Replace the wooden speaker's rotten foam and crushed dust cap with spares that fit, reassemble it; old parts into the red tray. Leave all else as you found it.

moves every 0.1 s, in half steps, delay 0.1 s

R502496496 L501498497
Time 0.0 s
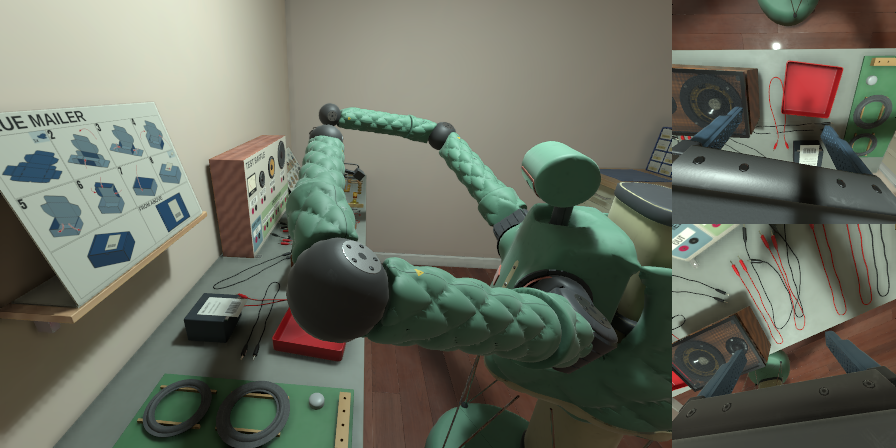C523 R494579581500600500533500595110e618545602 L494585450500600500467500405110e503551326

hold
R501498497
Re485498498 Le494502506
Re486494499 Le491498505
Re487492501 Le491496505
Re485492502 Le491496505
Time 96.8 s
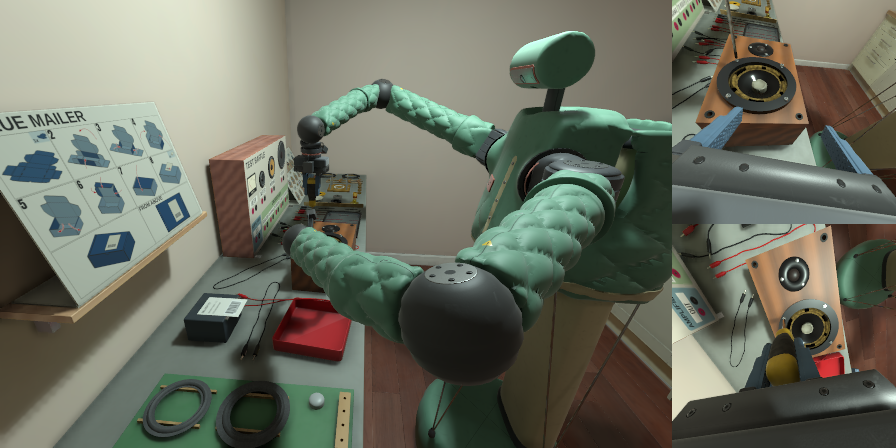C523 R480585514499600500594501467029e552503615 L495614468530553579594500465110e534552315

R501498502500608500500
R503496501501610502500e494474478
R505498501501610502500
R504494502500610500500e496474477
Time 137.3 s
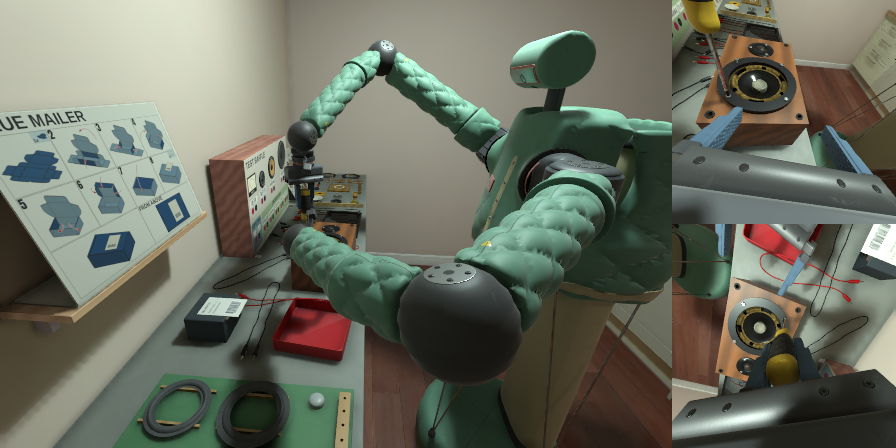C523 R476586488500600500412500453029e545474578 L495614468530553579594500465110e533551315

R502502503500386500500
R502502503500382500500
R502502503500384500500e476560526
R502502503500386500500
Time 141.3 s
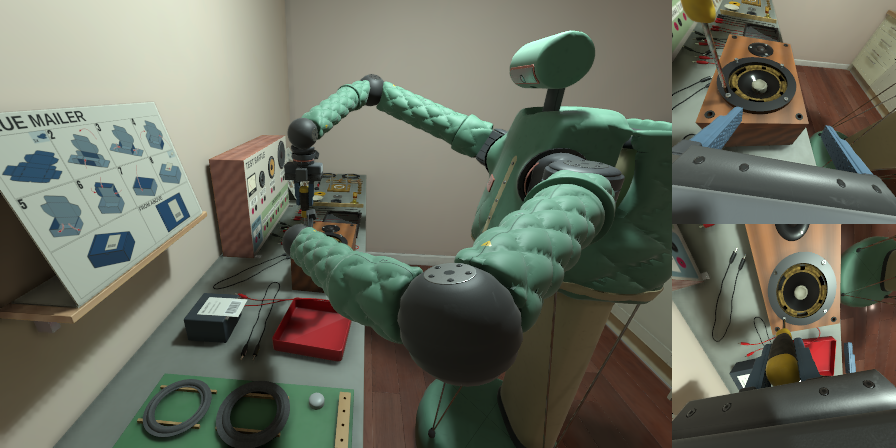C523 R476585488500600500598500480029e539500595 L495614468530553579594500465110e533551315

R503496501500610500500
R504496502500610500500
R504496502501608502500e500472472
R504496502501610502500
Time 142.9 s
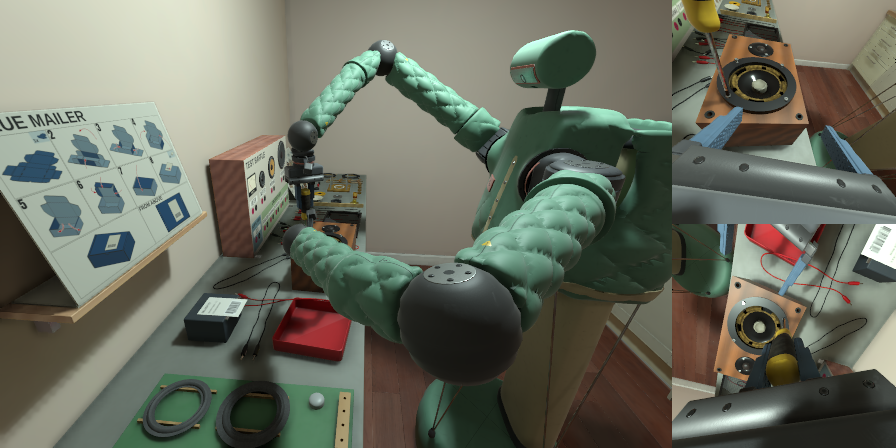C523 R476586488500600500419500442029e545474579 L495614468530553579594500465110e533551315

R502502503500386500500
R502502503500382500500
R502502503500386500500e475562524
R504502502500386500500
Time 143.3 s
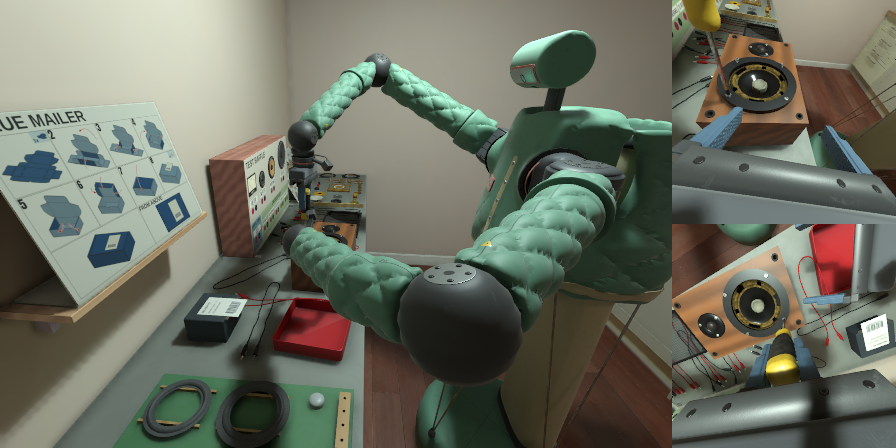C523 R476586488500600501480500402029e542483585 L495614468530553579594500465110e533551315

R502502503500386500500e478556518
R502502503500388500500
R502502503500388500500
R502502503500386500500e482552513
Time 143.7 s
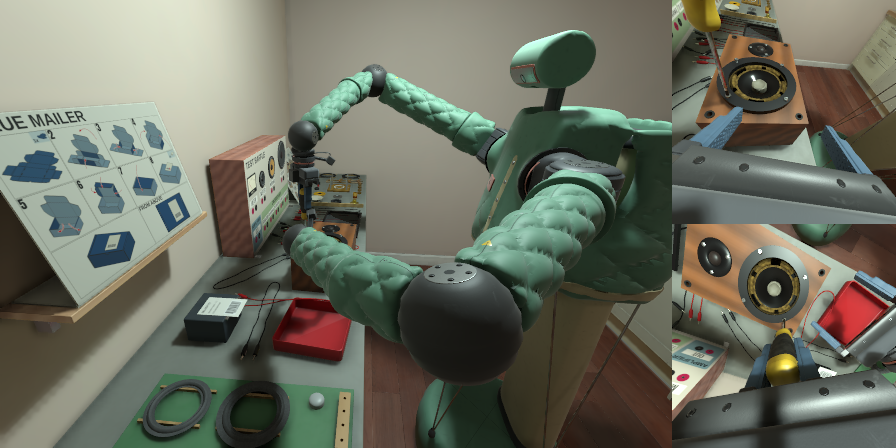C523 R476586488499600500568500427029e539494592 L495614467530553579594500465110e533551315

R502502503500388500500
R502502503500388500500e482546506
R502502503500390500500
R502502503500388500500
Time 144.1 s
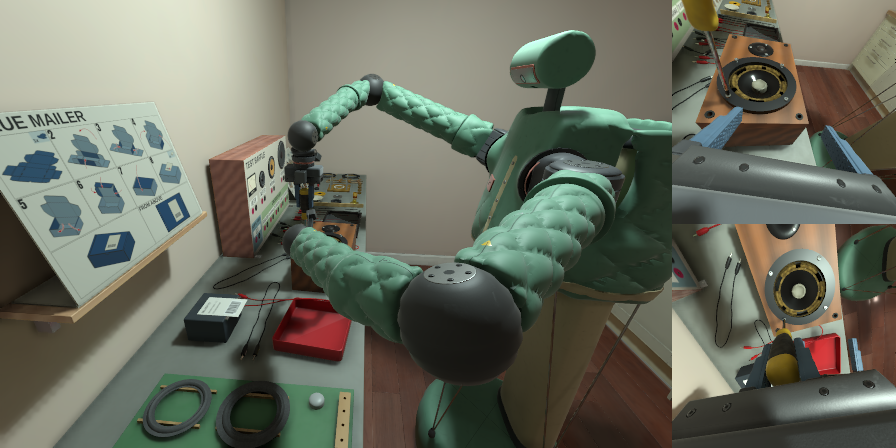C523 R476586488500600500600500501029e538502595 L495614468530553579594500465110e533551315

R502502503501386502500e485542502
R502502503500388500500
R501502502500388500500
R501502502500386500500e486540499
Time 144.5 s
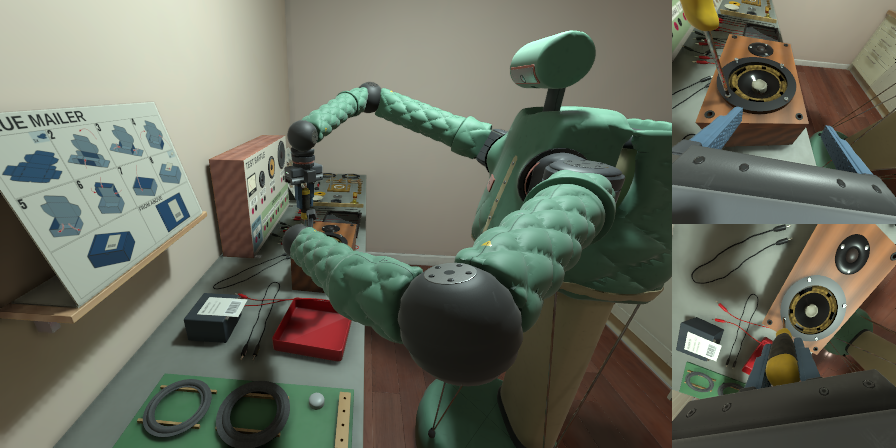C523 R476586488500600499574500567029e537507597 L495614468530553579594500465110e533551315

R502502503500386500500
R504502502500386500500e488536500
R504502502500388500500
R504502502500386500500e487536498
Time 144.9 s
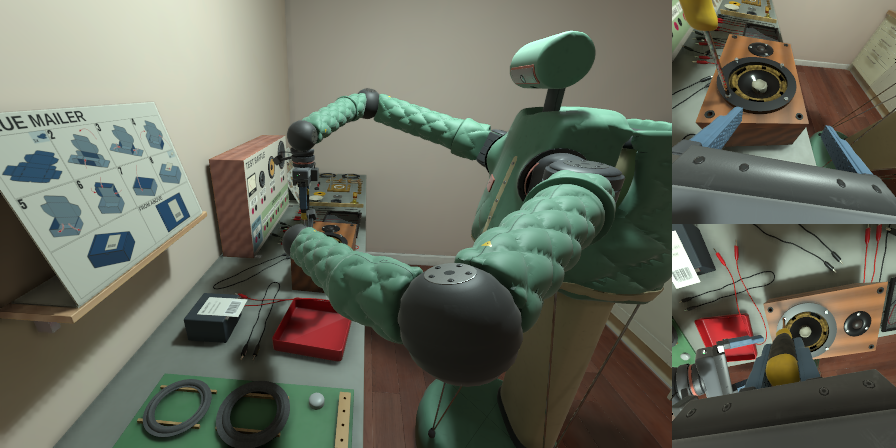C523 R476586488500600500487500599029e535514599 L495614468530553579594500465110e533551315

R502498503500406500500
R502490503500446500500
R502486503500500500500
R503486501500558500500e497492490
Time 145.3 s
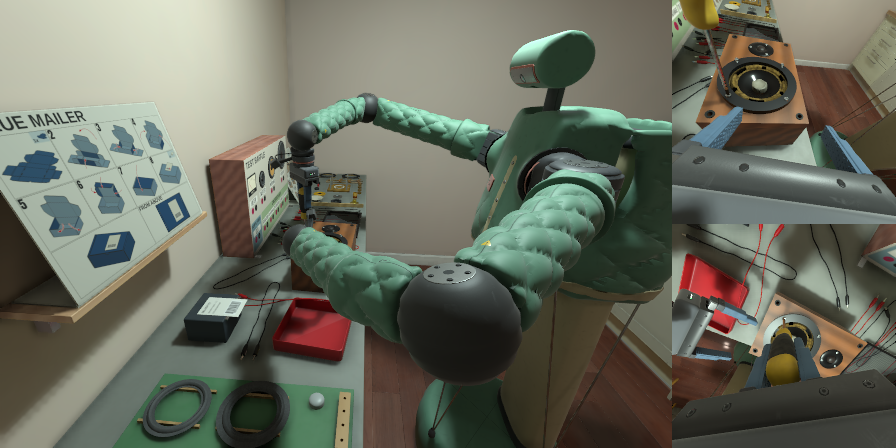C523 R475585488501600500451500587029e535516599 L495615468530553579594500465110e533551315

R503492501498594501500e498484489
R504496502499608503500e499484491
R502496503500612500500e497484488
R501496502500610500500
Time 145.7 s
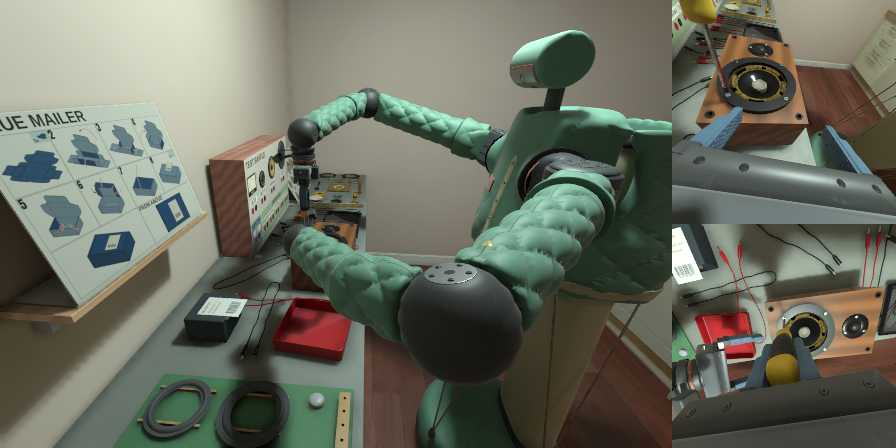C523 R476584488500600500526500597029e536511598 L495614468530553579594500465110e533551315

R502498503500610500500e498482485
R504498502498608501500
R504494502498610501500e498480485
R504496502500610500500
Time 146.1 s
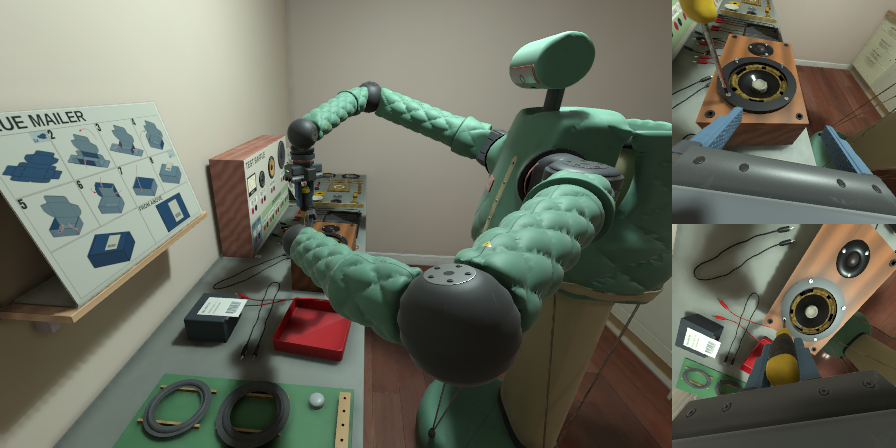C523 R475585488500600499590501544029e538504597 L495614468530553579594500465110e533551315

R503496501500608500500e497476479
R504498502500608500500
R503494501501610502500
R504496502501610502500e499474475
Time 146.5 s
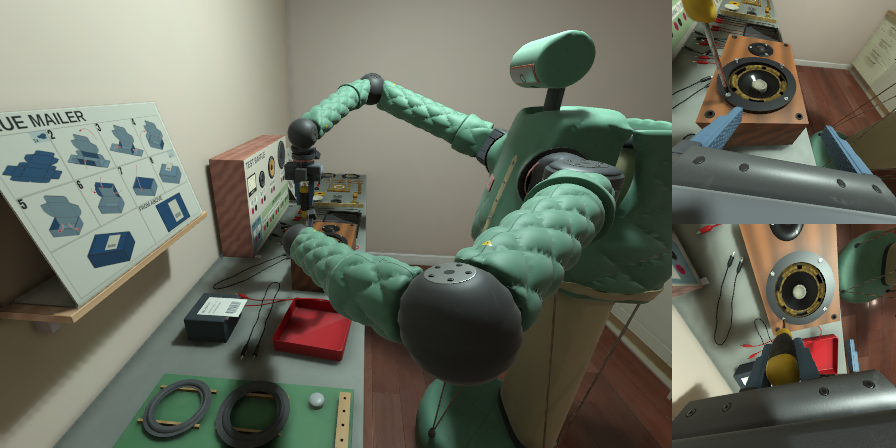C523 R476584488499600500593501464029e539497594 L495614468530553579594500465110e533551315

R504496502498610501500
R504496502498610501500e500472472
R504496502500610500500
R503496501500612500500e497468464
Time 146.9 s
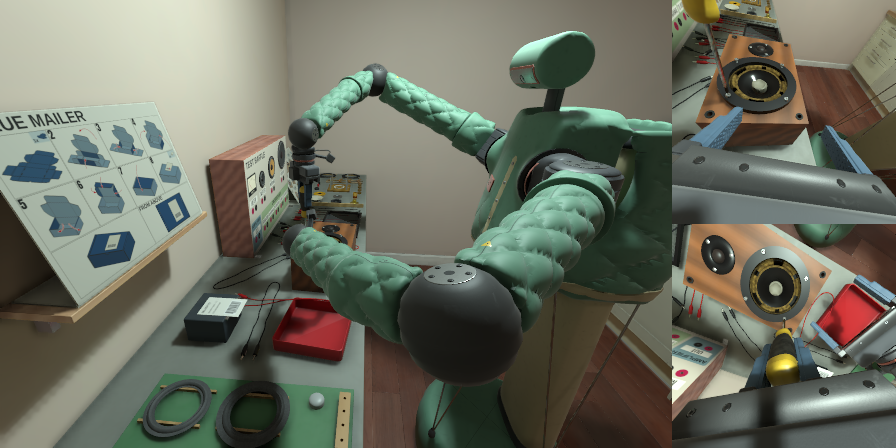C523 R476584488499600500545500411029e541491591 L495614468530553579594500465110e533551315

R503498501500614500500
R503496501501614502500
R501496502501616502500e502462457
R504496502500616500500
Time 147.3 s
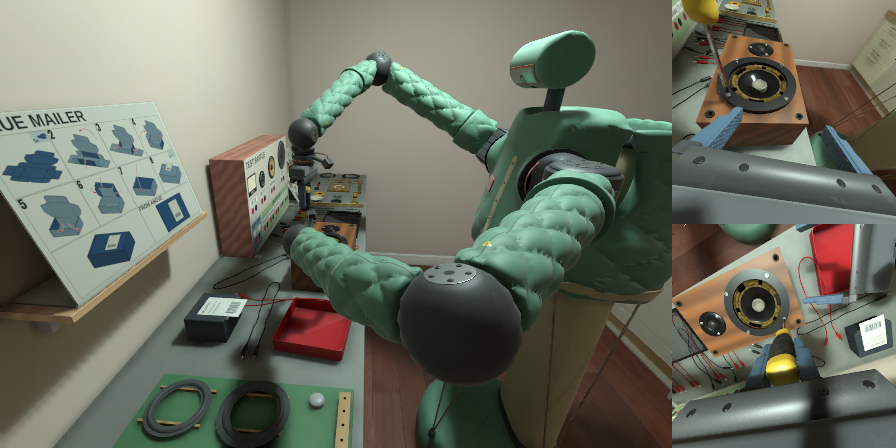C523 R476585488499600501452500413029e544478583 L495614468530553579594500465110e533551315

R503496501500618500500e504462451
R501496502500588500500
R501494502500542500500
hold
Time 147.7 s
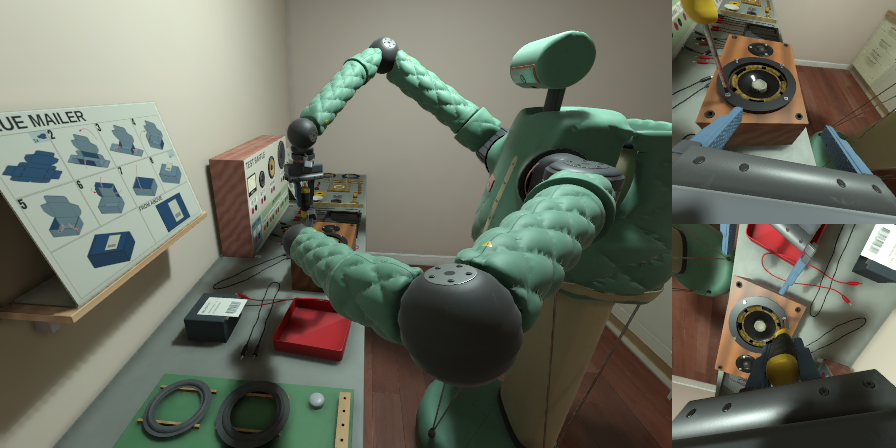C523 R476584488500600501409501458029e546471576 L495614467530553579594500465110e533551315

hold
R504498502498500501500
hold
R503500501
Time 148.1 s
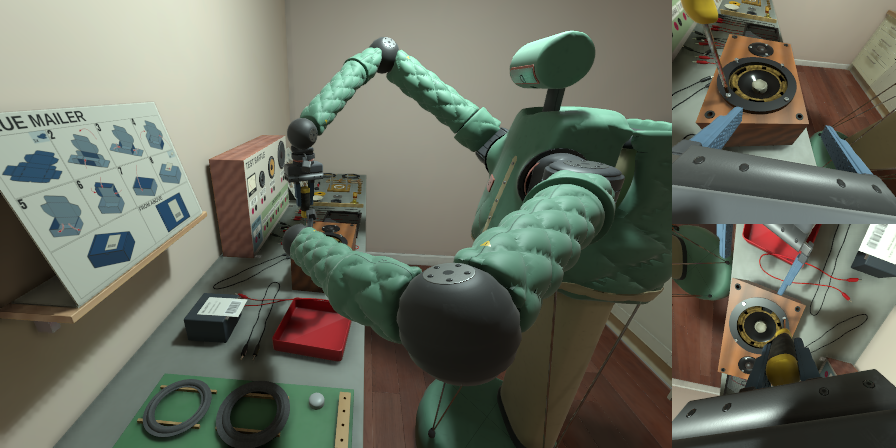C523 R476585488500600500409500459029e547471577 L495614468530553579594500465110e533551315

R503508501e478528499
R504512502e476532503
Re481526500
R504502502500478500500e476544514
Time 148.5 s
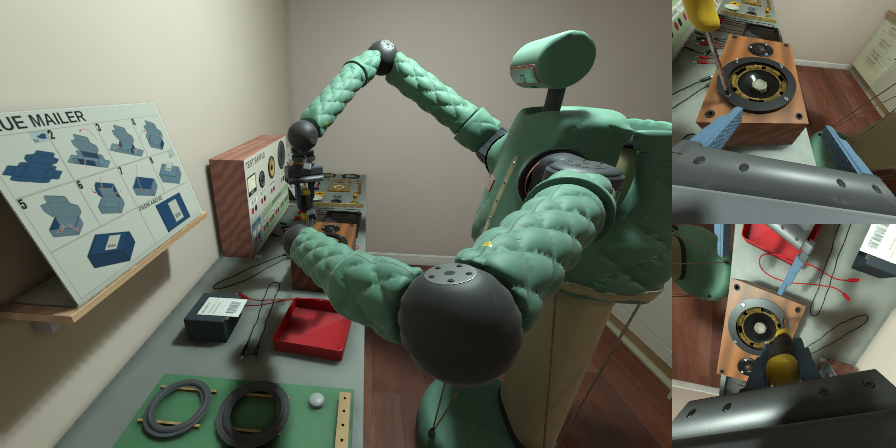C523 R476586488500600500409500458029e545473578 L495614468530553579594500465110e533551315

R504502502500440500500
R502502503499412498500
R502502503500396500500
R502502503500388500500
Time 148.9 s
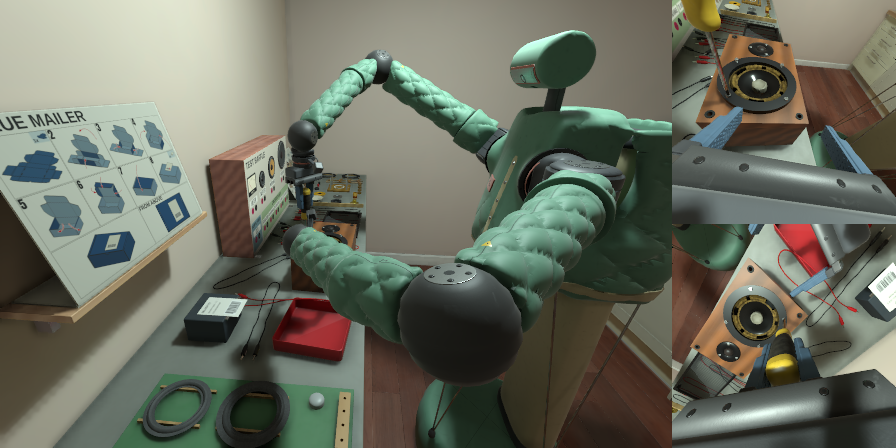C523 R476586488500600501448500414029e542483585 L495614468530553579594500465110e533551315

R504502502500386500500e477558520
R502502503500386500500
R502502503500390500500
R502502503500388500500e480552514
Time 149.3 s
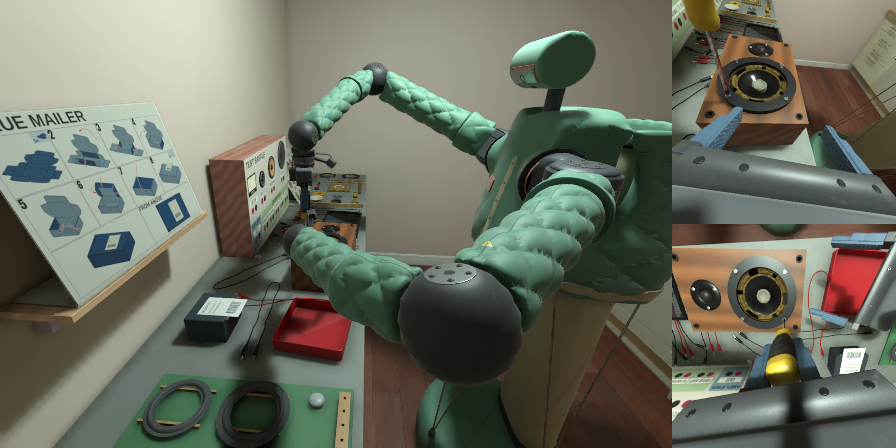C523 R476586488500600500521500402029e540490590 L495614468530553579594500465110e533551315

R502502503500390500500
R504502502500388500500e482546506
R502502503500390500500
R502502503500388500500
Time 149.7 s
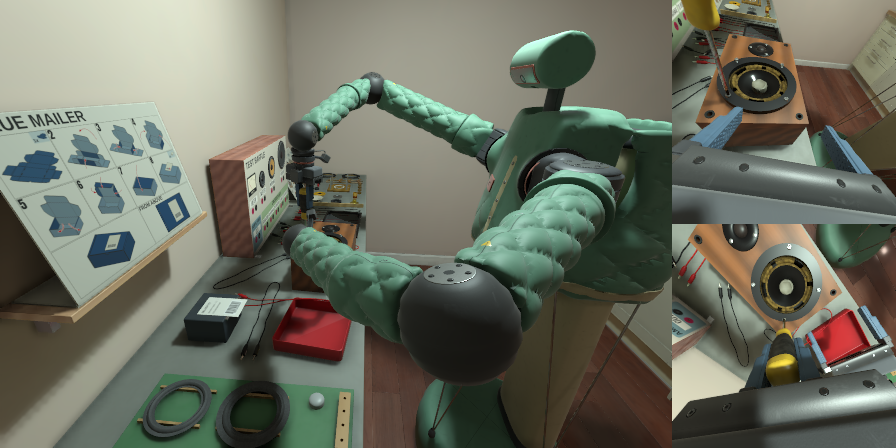C523 R476586488500600500587500450029e539498594 L495614468530553579594500465110e533551315

R502502503500390500500e484542505
R504502502501388502500
R503502501501390502500
R501502502500392500500e486540499
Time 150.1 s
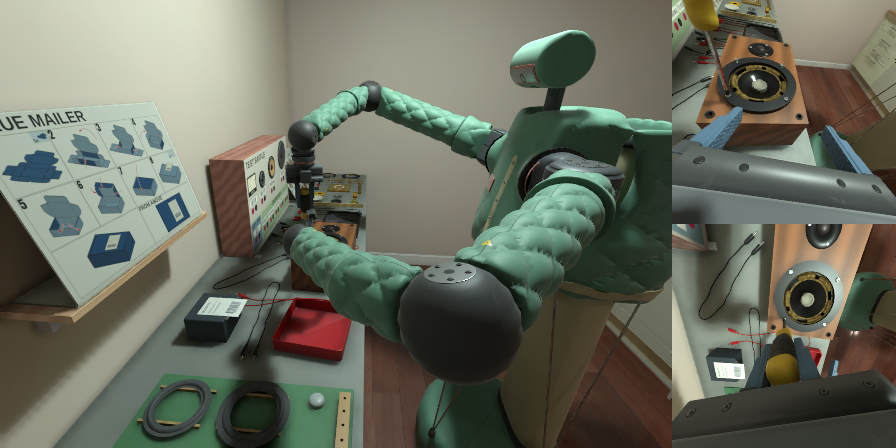C523 R476586488499600500595501531029e537506597 L495614468530553579594500465110e533551315

R501502502500388500500
R502502503500388500500e487536498
R502502503500388500500
R504502502500388500500e487536498
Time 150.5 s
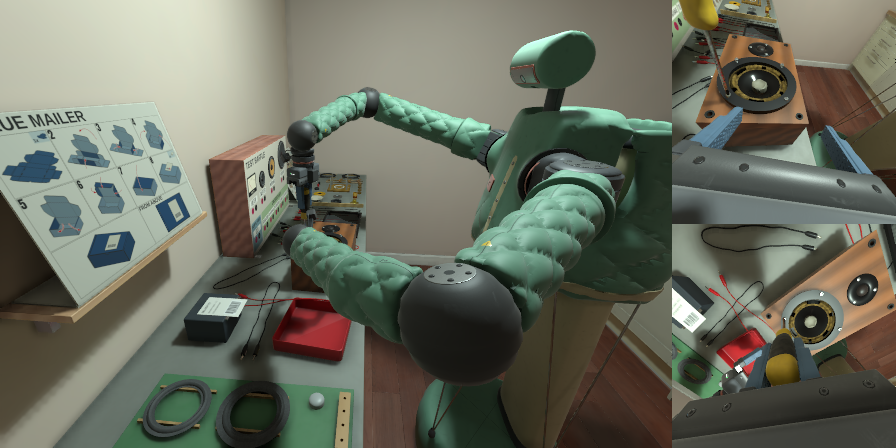C523 R475586488500600500530500595029e536513599 L495614468530553579594500465110e533551315

R503502501500390500500
R503502501500388500500e488532495
R504500502500404500500
R504492502500446500500
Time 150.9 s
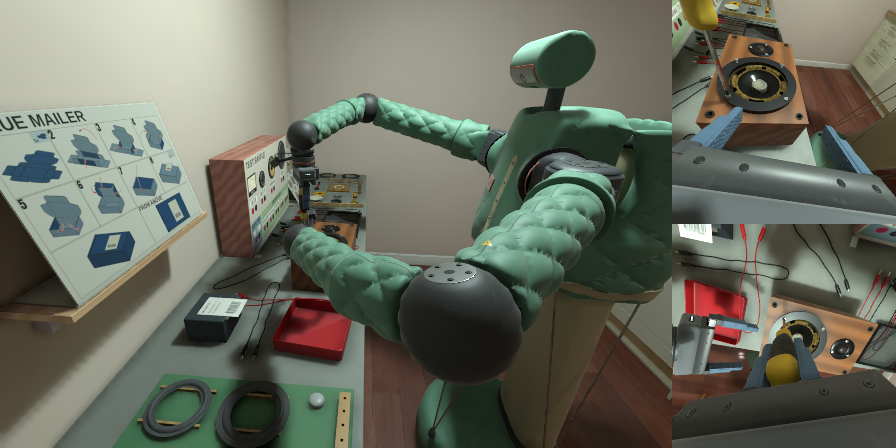C523 R476586488501600500461500592029e535517599 L495614468530553579594500465110e533551315

R503486501
R503486501
R504492502500514500500
R504496502498556501500e497494490
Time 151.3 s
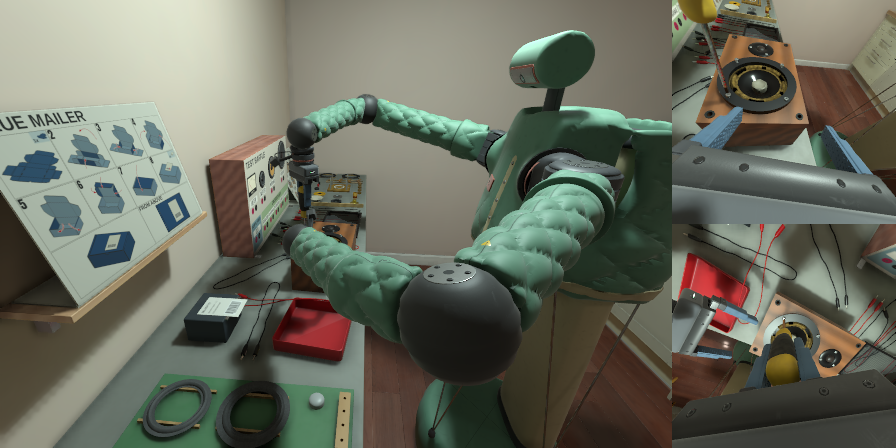C523 R476584488501600500448500585029e535518599 L495614468530553579594500465110e533551315

R502498503498592501500
R501496502500608500500
R503496501500608500500e496482486
R504496502500610500500
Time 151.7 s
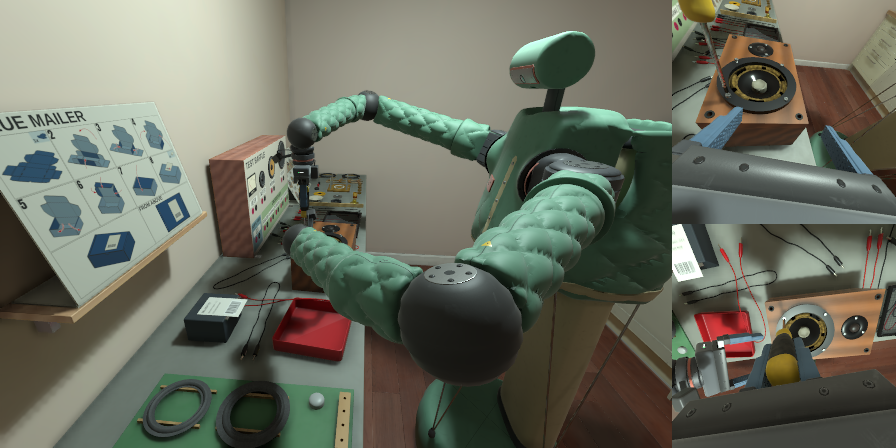C523 R475584488501600500513500599029e536515599 L495614468530553579594500465110e534551315

R504494502501612502500
R504498502500612500500e498480485
R501496502498612501500
R502496503499610503500
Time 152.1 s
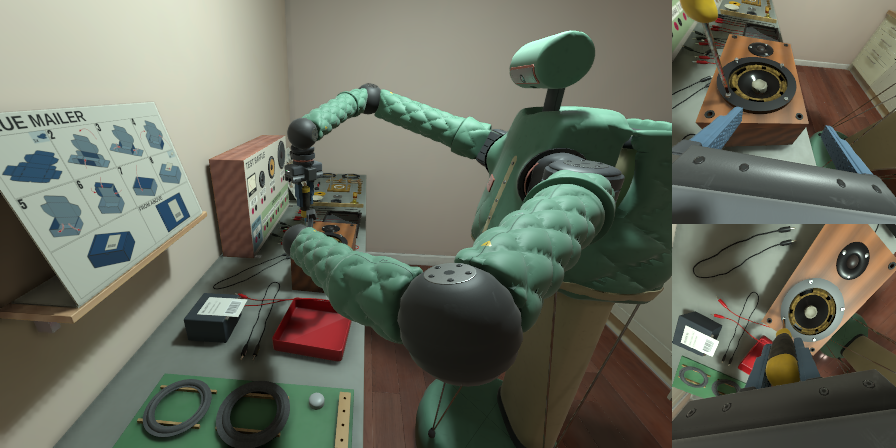C523 R475584488500600500583500556029e537508598 L495614468530553579594500465110e533551315

R504496502500610500500e497480483
R504496502500612500500
R503496501500612500500e498474478
R503496501500612500500
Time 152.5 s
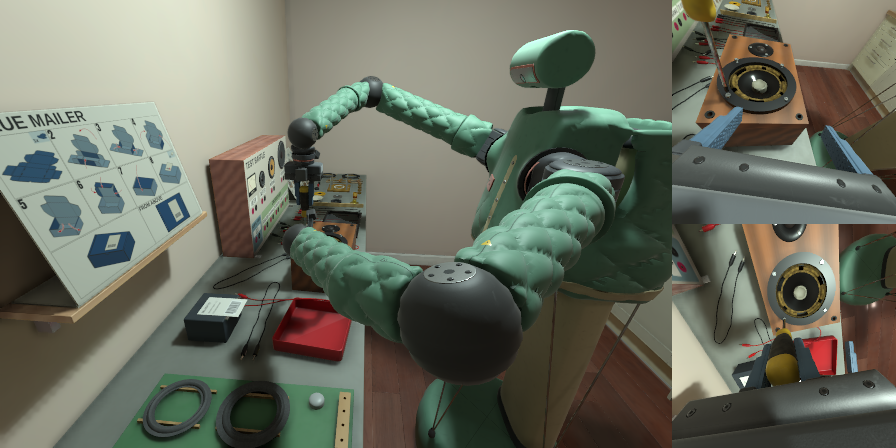C523 R476584488500600500594500466029e539499595 L495614468530553579594500465110e533551315

R504496502500610500500
R504496502501612502500e499472475
R504498502501610502500
R503496501498608501500e499470470
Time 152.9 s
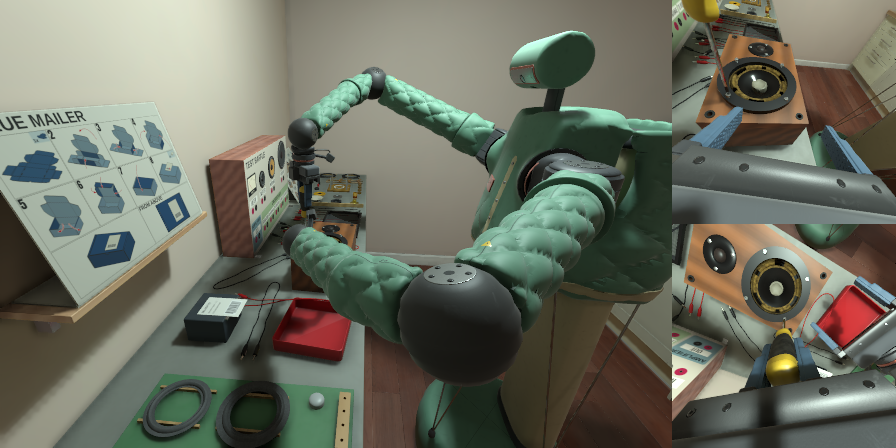C523 R476584488499600501537501407029e540492591 L495614468530553579594500465110e533551315

R503496501498610501500
R504496502500610500500
R504496502500614500500e500466461
R503496501500616500500
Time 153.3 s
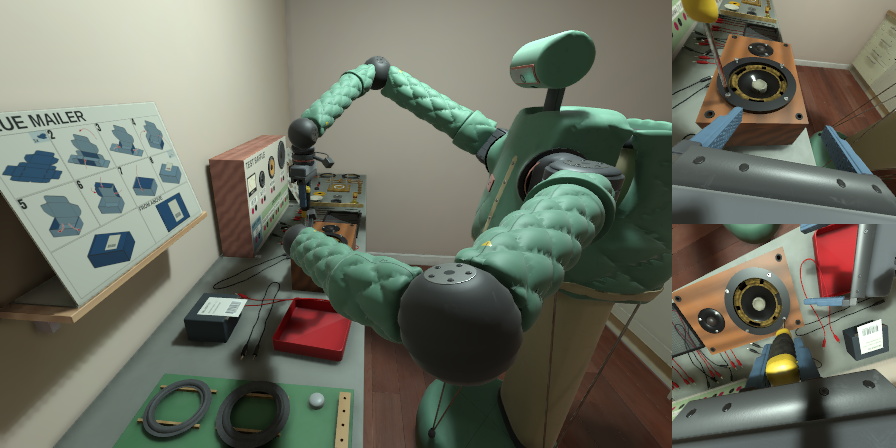C523 R476585488500600500465500406029e542485588 L495614468530553579594500465110e533551315

R503494501500616500500
R503500501500598500500
R502508503500554500500
R502512503
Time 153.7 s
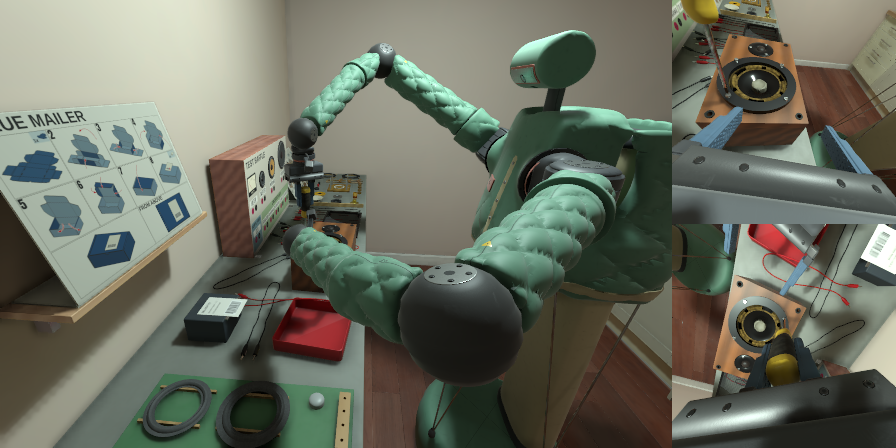C523 R476585488500600500409500458029e545475580 L495614467530553579594500465110e533551315

hold
R504502502500482500500
R504502502501436502500e479538508
R504502502502398499500
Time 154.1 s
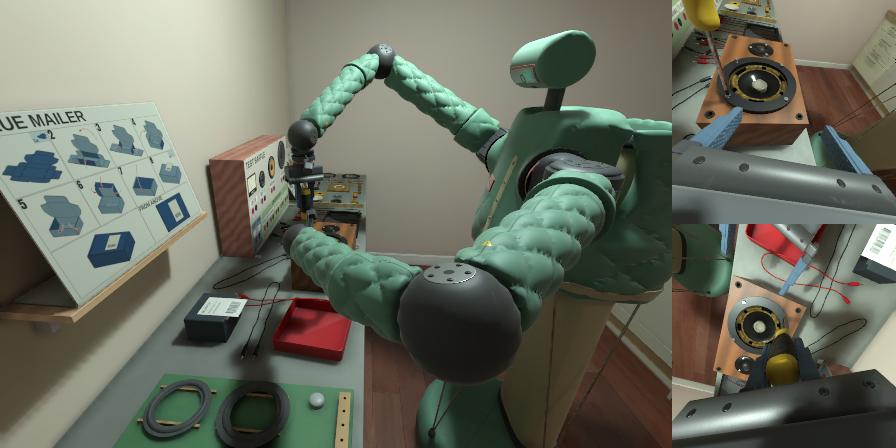C523 R476586488500600500414500448029e545476580 L495614468530553579594500465110e533551315

R502502503500386500500
R502502503499382498500e474562527
R502502503500386500500
R504502502500388500500
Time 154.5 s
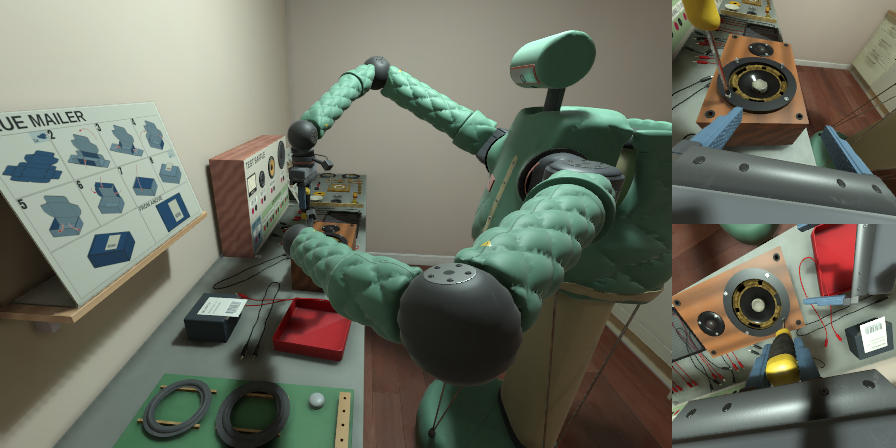C523 R476586488500600501483501402029e542485587 L495614468530553579594500465110e533551315

R502502503500388500500e480556517
R502502503500388500500
R502502503500386500500
R502502503500386500500e483548510
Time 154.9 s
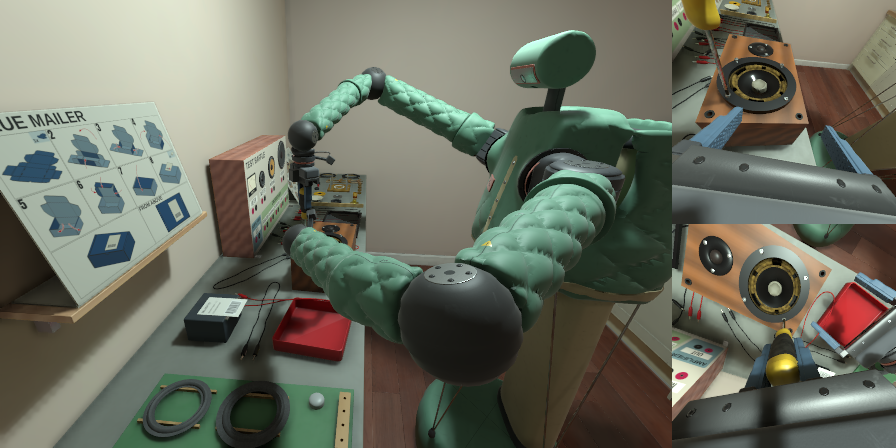C523 R476586488499600500562500421029e540494592 L495614468530553579594500465110e533551315

R502502503500388500500
R502502503500388500500
R502502503500388500500e484546505
R502502503500390500500
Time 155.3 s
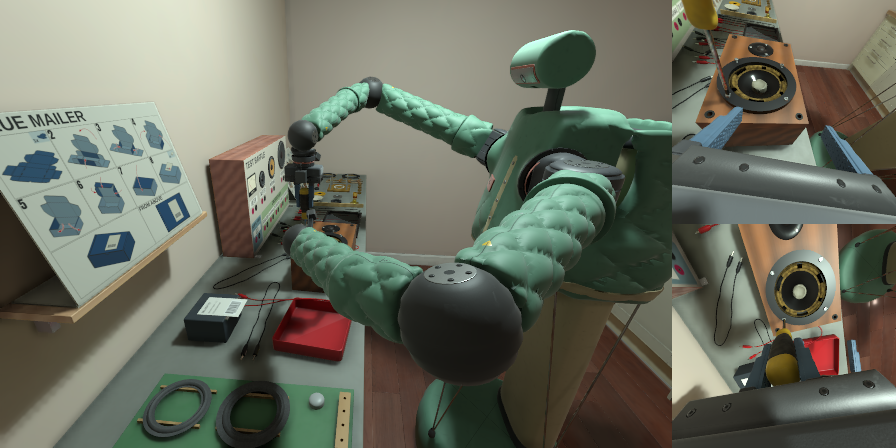C523 R476586488500600500600500494029e538502596 L495614468530553579594500465110e533551315

R504502502500388500500e486542504
R502502503500386500500
R501502502500386500500e486538499
R501502502500388500500
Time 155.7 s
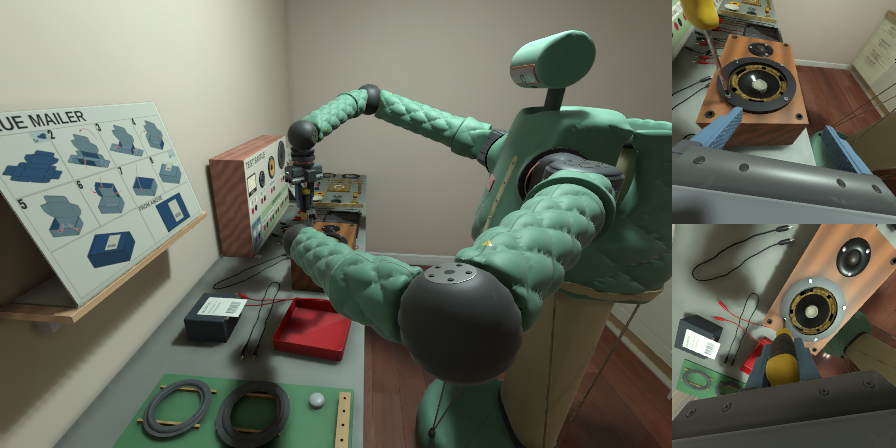C523 R476586488500600500564500577029e536510598 L495614468530553579594500465110e533551315

R504502502500388500500
R504502502500386500500e489538502
R502502503500388500500
R502502503500386500500e488534495
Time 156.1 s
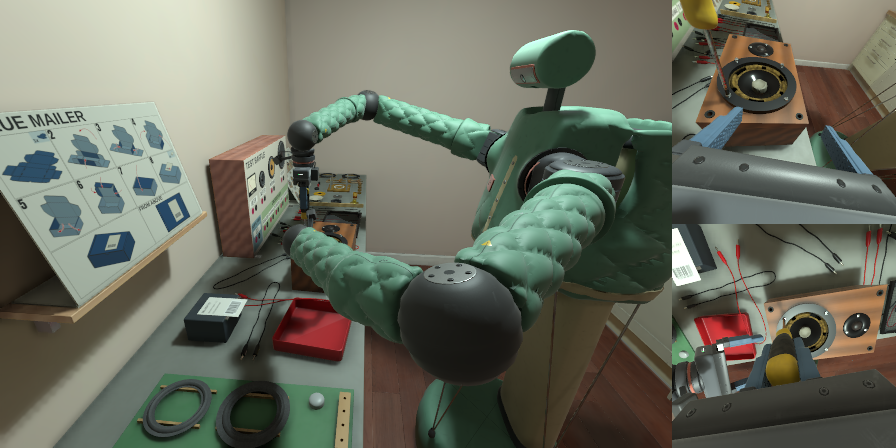C523 R476586488500600500486500599029e535516599 L495614468530553579594500465110e533551315

R502502503500406500500
R504502502500454500500
hold
hold
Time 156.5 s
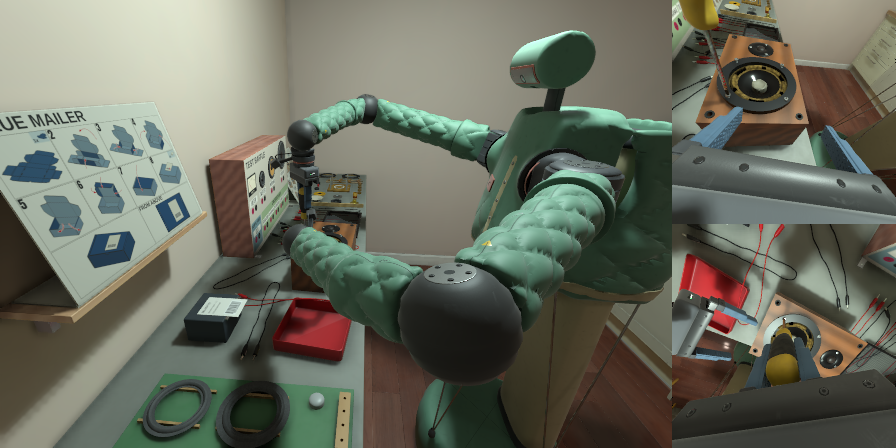C523 R476586488500600500447500585029e535518600 L495614468530553579594500465110e533551315

R501494502500498500500
R501486502
R502486503
R504492502500508500500
R504494502500546500500e497492490
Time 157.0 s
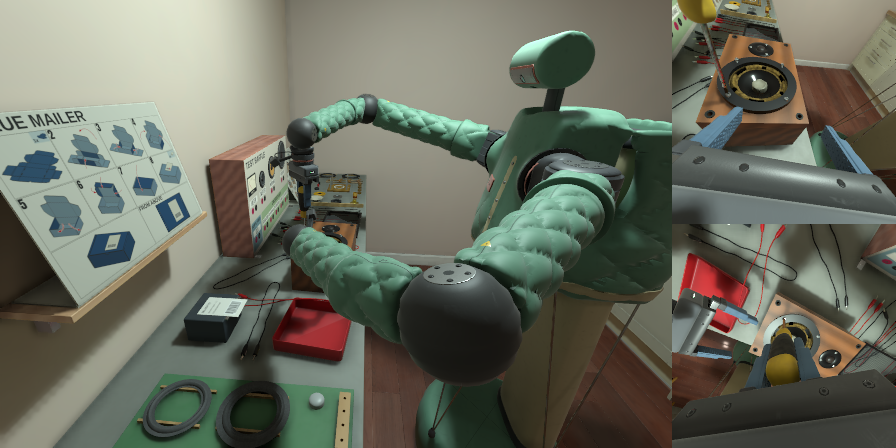C523 R475584488500600500446500584029e535518600 L495614468530553579594500465110e533551315

R504496502500586500500
R503496501498604501500
R501498502498606501500e497484488
R502496503500608500500
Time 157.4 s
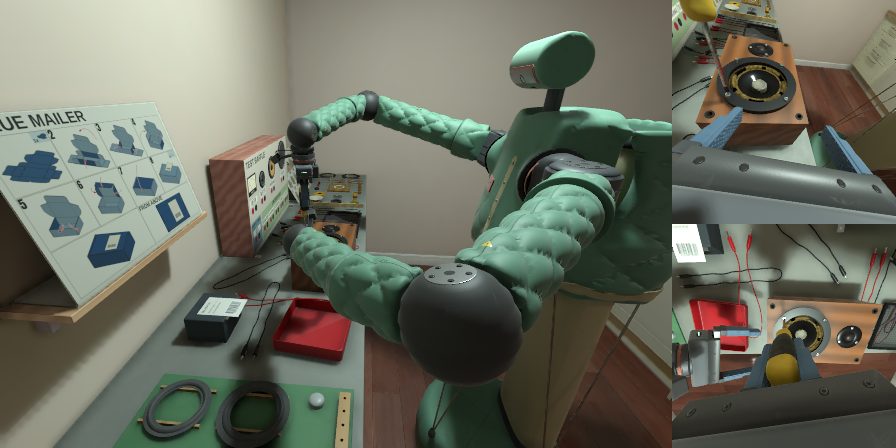C523 R476584488500600499508501600029e536512599 L495614468530553579594500465110e534551315

R504494502500606500500
R504498502500608500500e496486486
R502496503501608502500
R502496503501608502500e497480483
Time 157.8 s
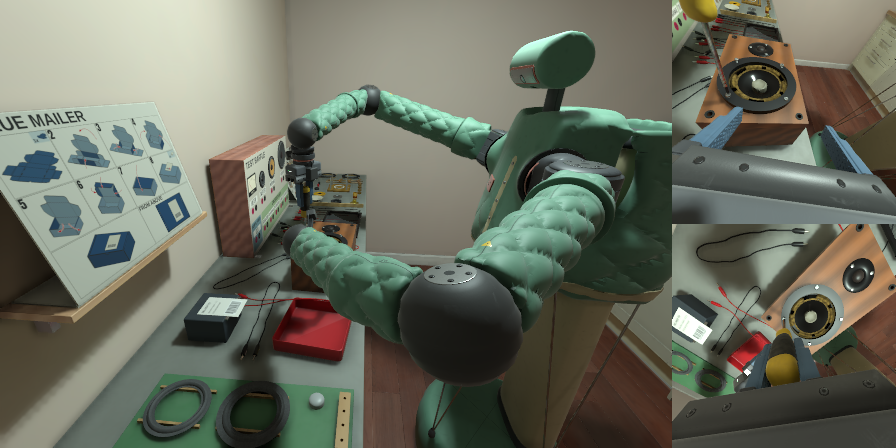C523 R476584488500600499571500570029e537508598 L495614468530553579594500465110e533551315

R504496502498606501500
R503496501498606501500e499478482
R504496502500608500500
R503494501500608500500
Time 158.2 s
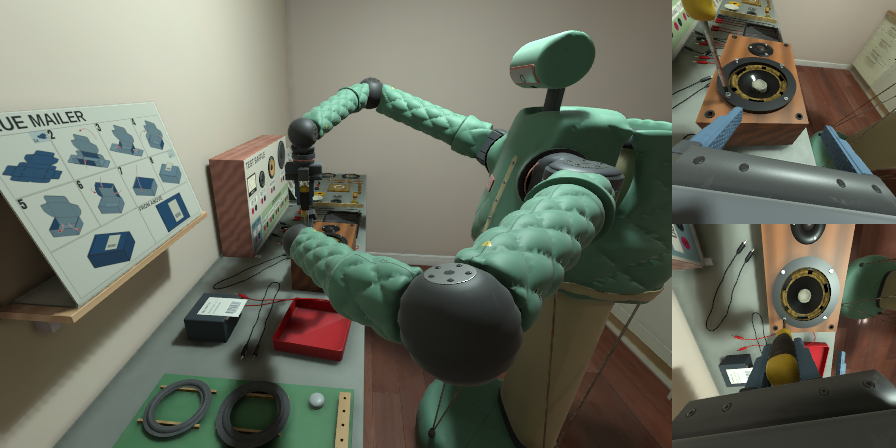C523 R475584488499600500599501485029e539500595 L495614468530553579594500465110e533551315

R503498501500606500500e497476476
R504496502501608502500
R504498502501598502500
R504504502498562501500
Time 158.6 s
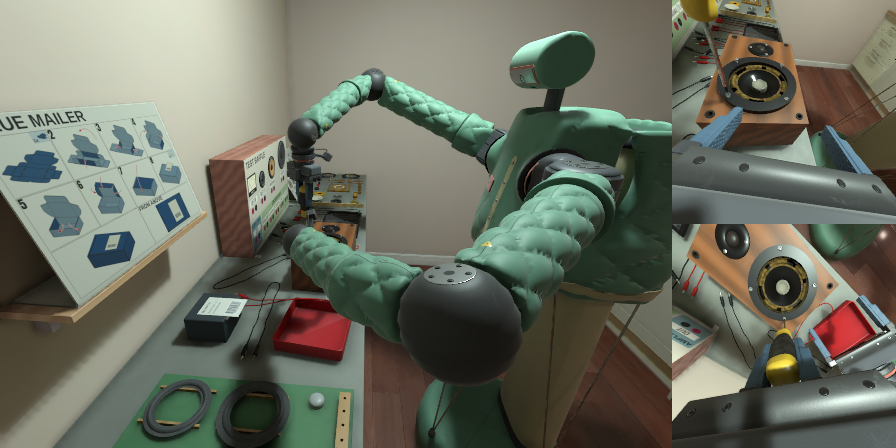C523 R476584488499600501557501418029e540492592 L495614468530553579594500465110e533551315

R504512502500522500500
R502510503500504500500e487510487
R501502502500492500500
R503502501501454502500
